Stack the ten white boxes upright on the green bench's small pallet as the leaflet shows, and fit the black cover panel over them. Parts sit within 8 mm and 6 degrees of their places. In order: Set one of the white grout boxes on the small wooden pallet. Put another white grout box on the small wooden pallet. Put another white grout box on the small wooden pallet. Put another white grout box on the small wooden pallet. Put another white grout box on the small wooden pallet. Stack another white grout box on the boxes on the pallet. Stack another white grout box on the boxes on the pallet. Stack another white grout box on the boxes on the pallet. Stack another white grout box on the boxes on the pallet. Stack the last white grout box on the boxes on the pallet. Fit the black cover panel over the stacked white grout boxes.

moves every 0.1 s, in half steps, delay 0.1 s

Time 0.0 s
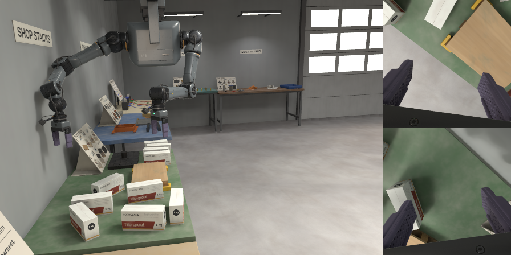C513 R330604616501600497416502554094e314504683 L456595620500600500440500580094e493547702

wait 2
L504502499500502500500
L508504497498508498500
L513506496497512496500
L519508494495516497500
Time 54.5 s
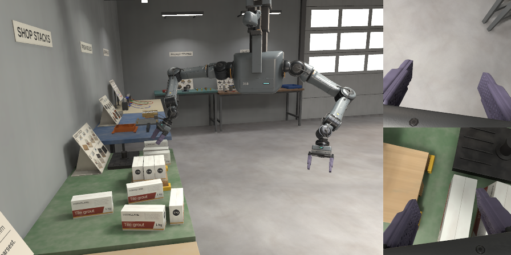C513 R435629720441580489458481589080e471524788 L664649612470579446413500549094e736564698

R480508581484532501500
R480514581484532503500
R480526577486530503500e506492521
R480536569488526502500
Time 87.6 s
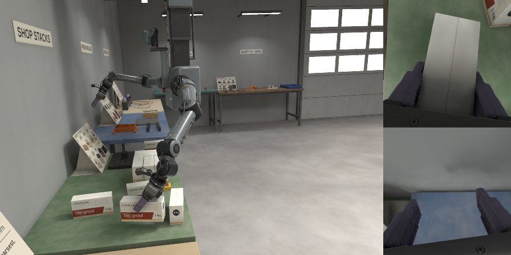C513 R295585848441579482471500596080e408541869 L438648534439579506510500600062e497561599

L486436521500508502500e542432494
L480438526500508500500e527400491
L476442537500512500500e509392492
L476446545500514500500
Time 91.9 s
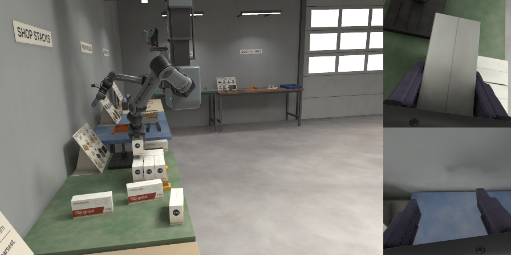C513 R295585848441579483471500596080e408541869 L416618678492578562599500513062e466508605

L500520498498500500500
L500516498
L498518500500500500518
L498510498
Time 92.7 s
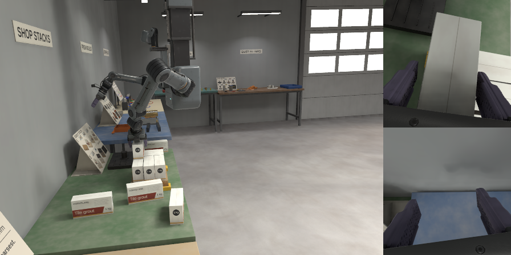C513 R295585848441579483471500596080e408541869 L415625678492578562599500513080e461511605

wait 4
L502500500
hold
L502500500
hold
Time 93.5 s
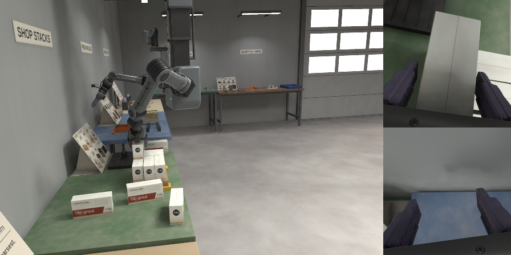C513 R295585848441579483471500596080e408541869 L416625678492578561599500513080e461512605

hold
L500484500
L500468500
L504450489500496500500
L510442478500492500500
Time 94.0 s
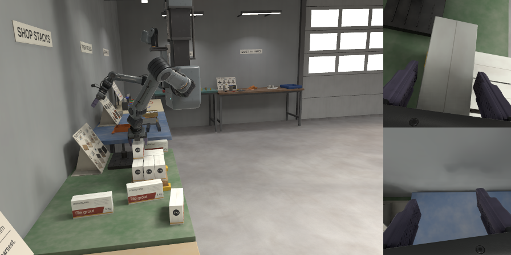C513 R295585848441579482471500596080e408541869 L416621678492579561599500513080e464509605

L518452456500486500500
L523466439500482500500e616512479
L524476433500478500500e624534479
L523488435502478500500e606532491
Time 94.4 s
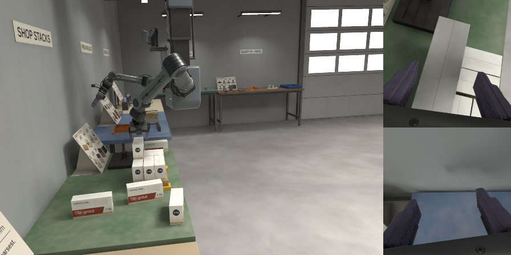C513 R295585848441579482471500596080e408541869 L419610669485578560597501523080e485507601

L521494435502478500500e578502506
L519496425500476500500e555470520
L516498410500470500500e545454526
L513502402500466500500
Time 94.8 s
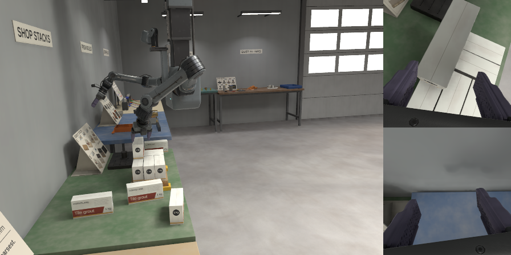C513 R295585848441579482471500596080e408541869 L424608651473578557590500543080e506505604

L506504401500464500500
L501504404500464500500
L495504405500464500500
L487504409500464500500
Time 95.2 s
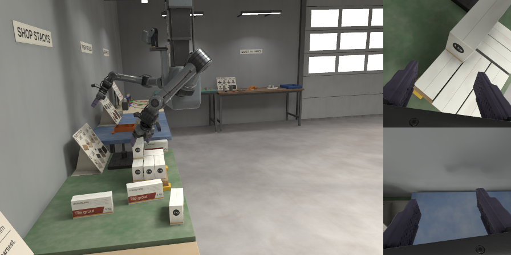C513 R295585848441579482471500596080e408541869 L426609632460578549577500564080e511502607

L480504412500466500500
L472504414500466500500
L464502415500464502500
L459504418500464502500
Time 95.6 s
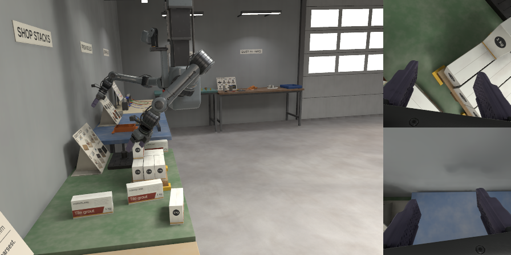C513 R295585848441579482471500596080e408541869 L421610612448577537557500582080e513504606

L453506421498464500500
L447508422498464500500
L441512423500464500500
L434516427500466500500
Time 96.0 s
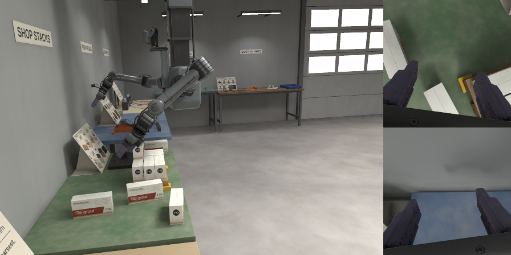C513 R295585848441579483471500596080e408541869 L411611594439577521533500595080e512513603

L424522431498466502500
L421528435498466502500
L424536439498466500500
L427544444498468500500
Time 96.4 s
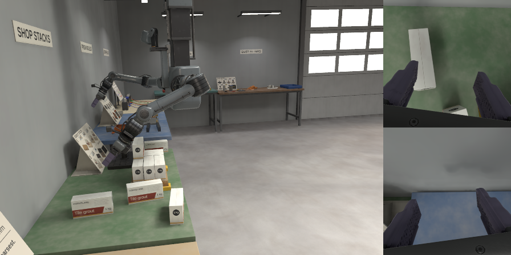C513 R295585848441579483471500596080e408541869 L395616578435576505507500600080e507534597

L427554454500472500500
L432564464500478500500
L444572474498484500500
L462570481498488498500
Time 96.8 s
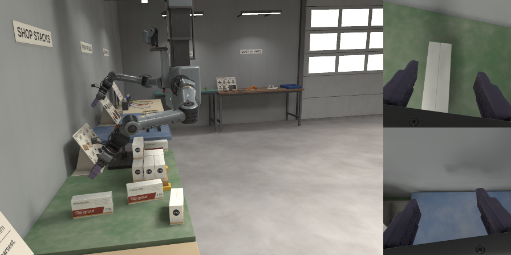C513 R295585848441579483471500596080e408541869 L379628567436576491485499599080e493565600

L478564490498492498500
L489550494
L496536499
L498518498
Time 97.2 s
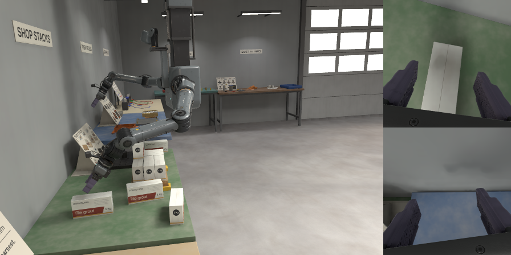C513 R295585848441579483471500596080e408541869 L374642564437576487479500598080e484574604

L500508500
hold
hold
hold
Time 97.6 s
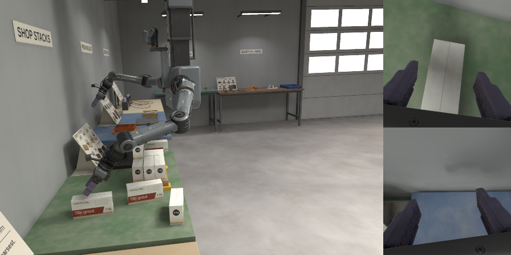C513 R295585848441579483471500596080e408541869 L373644564437576487479500598080e484575604

L500518500
L500538500
L498552502
L498554500
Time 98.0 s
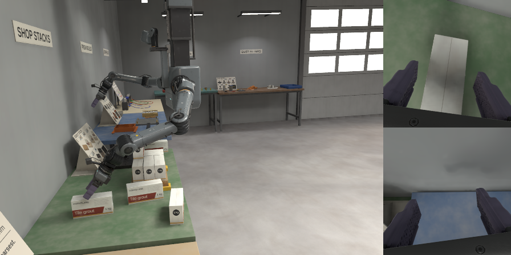C513 R295585848441579483471500596080e408541869 L373651564437576487479500598080e482578606

L500546500
L500532500500500500469
L500520500
L500510500
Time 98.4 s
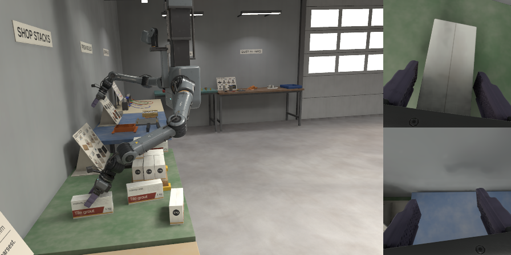C513 R295585848441579483471500596080e408541869 L373659564437576487480500598080e479581608

L500504498
hold
hold
hold
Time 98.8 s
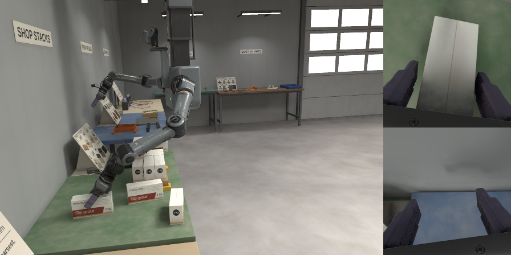C513 R295585848441579483471500596080e408541869 L373660564437576487479500598078e479581608

hold
hold
L500484502
L501466506500502502500
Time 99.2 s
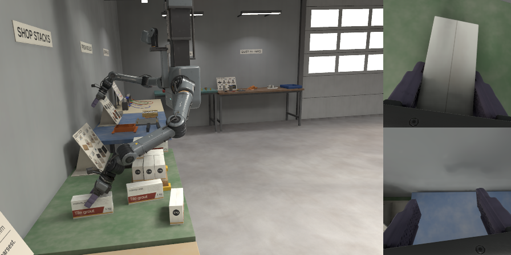C513 R295585848441579483471500596080e408541869 L373660564437576487479500598062e479581608

L495444517498508502500
L492428534498516500500
L488430559500526500500
L487442576500534502500e515484491
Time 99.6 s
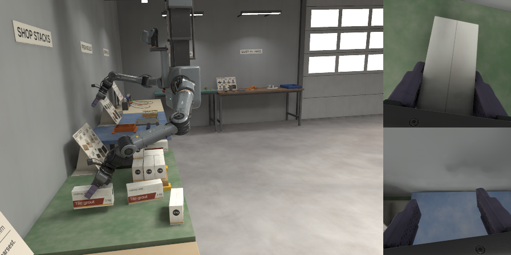C513 R295585848441579482471500596080e408541869 L373649571436576492488500599062e483577605

L487456584500536502500e507492495
L487462586500536502500e501490494
L487464584500536500500e495490495
L489464583500536500500e489490496
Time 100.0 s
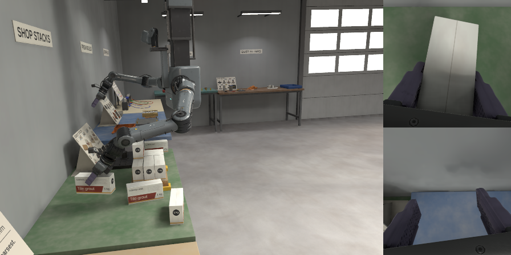C513 R295585848441579483471500596080e408541869 L371641590436576510515500599062e485574604

L489464583500536502500e485492497
L489466583500536502500
L490466581500534502500
L491468573500532500500
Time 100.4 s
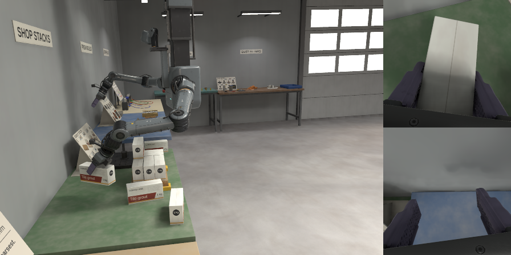C513 R295585848441579483471500596080e408541869 L369635608441576527541500591062e483573603

L491472561500528500500
L493478548500522500500
L496482533500514500500
L498486521500510502500
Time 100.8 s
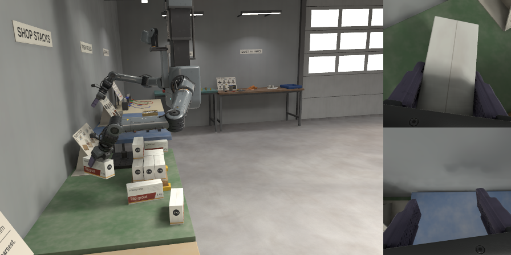C513 R295585848441579483471500596080e408541869 L367631622448576538558500581062e477573604

L499490508
hold
hold
hold
hold
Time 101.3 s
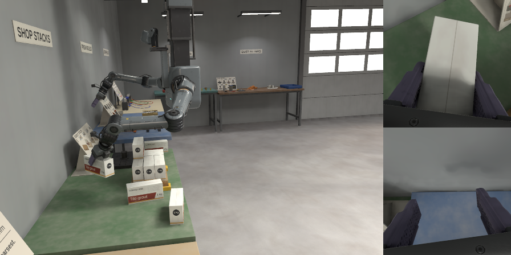C513 R295585848441579483471500596080e408541869 L367630624448576539560500580062e477573604

hold
L497494496
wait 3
L500492498
R498490498e500492500 L500484498e498488500
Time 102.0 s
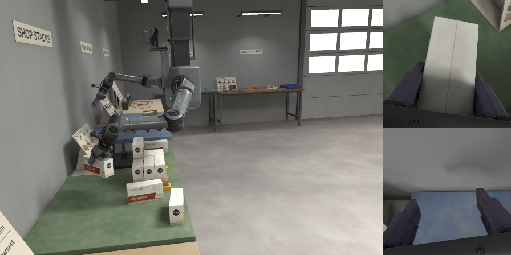C513 R295585848441579483471500596080e408541869 L367630624448576539560500580062e476573604

R498472498e500474500 L497468496e498470500
R498458498e500458500 L497452496e500456498
R500452498e500456500 L500446498e500454498
R500454500e500458500 L502448498e500454498
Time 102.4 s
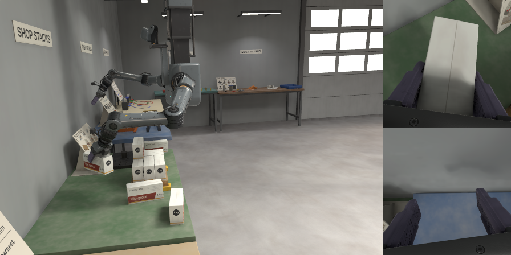C513 R295579848441579483471500596080e408536869 L367624623448576539560500580062e476568604

R500462500e500458500 L500456498e500456500
R500478498e500470500 L499470496e498472500
Le498490500
L502496500
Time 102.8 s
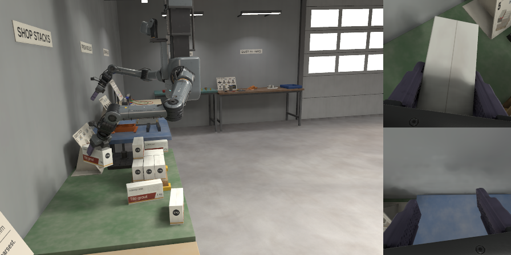C513 R295571848441579483471500596080e408527869 L367616623448576539560500580062e476559604

hold
hold
hold
B498500500
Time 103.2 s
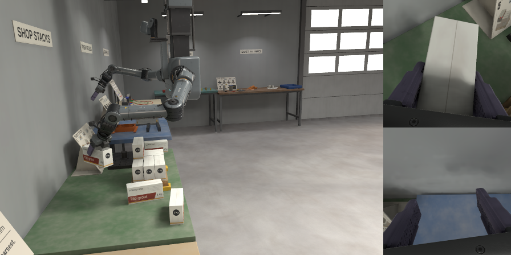C513 R295571848441579483471500596080e408527869 L367616624448576539560500580062e476559604

B490502502
B478504504
B466506505
B456508506
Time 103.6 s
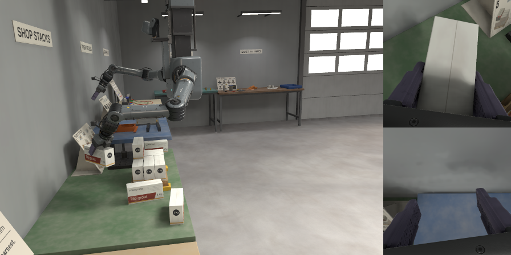C513 R298570847441579482471500596080e412527869 L371616623448576539560500580062e482559605

B448510508
B442511509
B439511509
B439511509
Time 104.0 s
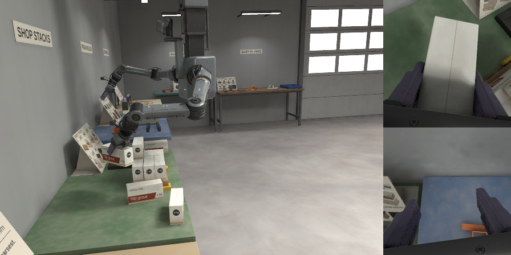C513 R319571845442579481468500595080e432527870 L398616623447576538558500581062e507559607

R498498500 B441511509
B446510508
B453508507
B461507506
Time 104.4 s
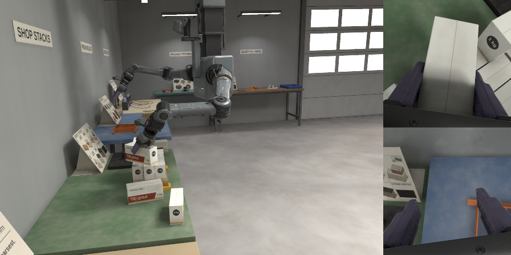C513 R344571844442579479466500594080e455527871 L428616623446576536556500583062e538559611

B472505505
B484503503
hold
hold
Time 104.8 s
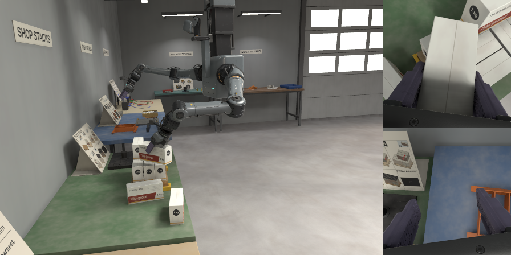C513 R356571843442579478464500593080e466527872 L444616624445576535555500584062e554559613

hold
hold
hold
hold
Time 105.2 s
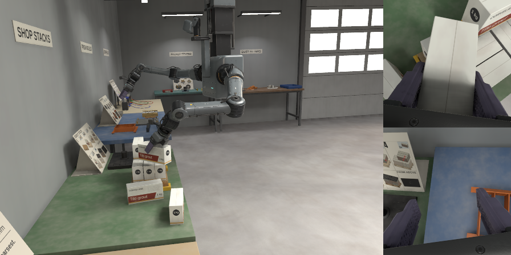C513 R355571843442579478464500593080e466527872 L443616624445576535555500584062e553559613

hold
R509510492 L500478498
R519522484500502500500 L500460502500502500500
R532534476 L499438508500506500500
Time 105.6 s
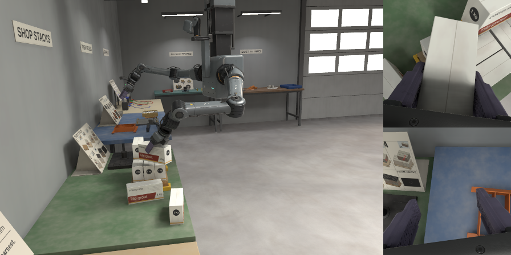C513 R356571842442579478464500593080e467527872 L443615624445576536555500584062e553559613

R543544470500504500500 L498424521500510500500
R554554464 L492418544498520500500
R561562458498504500500 L492426569500530500500e462470495
R561566458498506500500 L490444581500534500500e458462493
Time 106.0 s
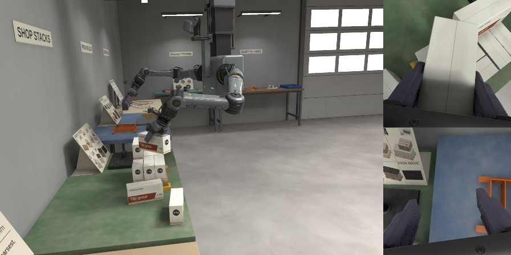C513 R365581836442579480467499594080e474528877 L443601630449576540562500579062e550555611

R563564456 L491464583500536500500e457460496
R563564456500504500500 L491480585500538500500e451464501
R561564456500504502500 L489488585500538500500e450470507
R561564456500504502500 L491496583500536500500e445478512
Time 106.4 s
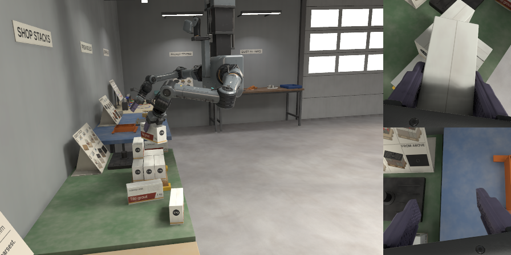C513 R380596826441579482471500596080e481527881 L441593649462576553581500558062e540547611

R563564456498504500500 L490504581500536500500e444480516
R563566456498504500500 L490518581500536500500e438478519
R563566456500504500500 L492532579500536500500e440486525
R563564456500504500500 L494550568498530500500e445508530
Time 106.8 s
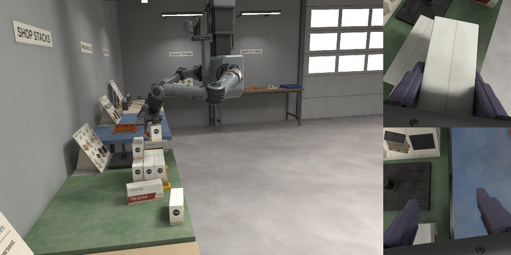C513 R394610817440578484474500597080e482528882 L439595668478576561594500533062e527542614

R563564456500506500500 L496564554498524500500e453518531
R563566456500506500500 L496564533500516500500
R561566456498504500500 L496554513500506500500
R556564459498504500500 L498538502498502500500
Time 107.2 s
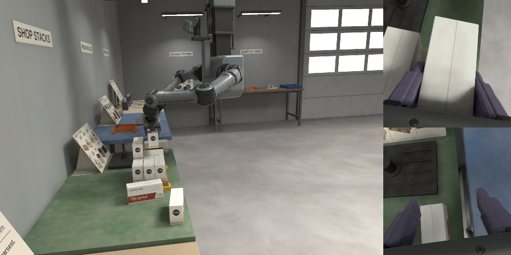C513 R410627806439578487478500598080e478536879 L437611681491576564599500514062e515547622

R550562464 L500524500
R538556473500502500500 L498508498500500500500
R525548481
R514536489
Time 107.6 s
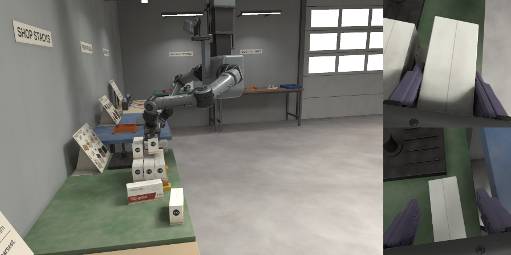C513 R419639800439578488481500598080e476544876 L438616682491576564599500513062e515548623

R505526495
R500512498
hold
hold
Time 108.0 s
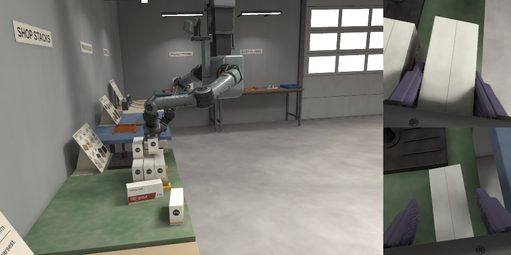C513 R422645798439578488481500598080e475548874 L438616682491576564599500513062e515548623

L499504496
L499514496
L498518498
L496518499
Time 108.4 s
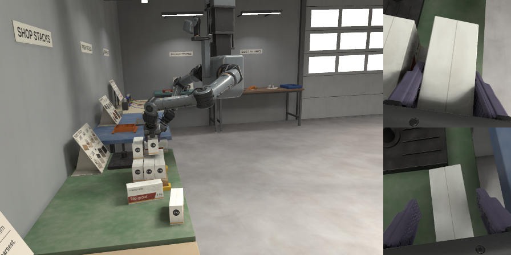C513 R422645798439578488481500598080e475548874 L438619681491576564599500513062e515549623

L493516497
L493518497500500500514
L493510497500500500503
hold
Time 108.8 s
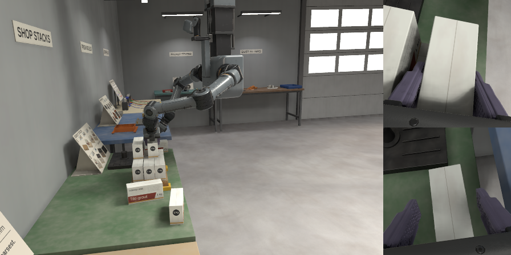C513 R422645798439578488481500598080e476548874 L437624681491576564599500513062e514551625

L498502498
hold
hold
R500500500
